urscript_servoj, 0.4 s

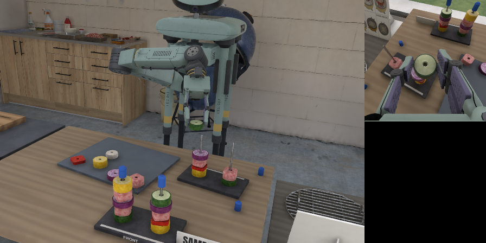R joints 44 109 -70 118 -111 72 65, 775 196 191, 75 26 -61, 32 -95 0, 42. Torso joints 584. Base. Camera 1672 428 526, -89 -28 -35, -31 95 5
servoj([0.7668, 1.8952, -1.2304, 2.0603, -1.9332, 1.2502, 1.1331])
rq_move(165)
set_torso([0.584])
set_base([0.000, 0.000, 0.0000])

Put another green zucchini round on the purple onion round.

servoj([0.6850, 1.8651, -1.2529, 2.0115, -1.9868, 1.2711, 1.1326])
rq_move(170)
set_base([0.000, 0.000, -0.0001])
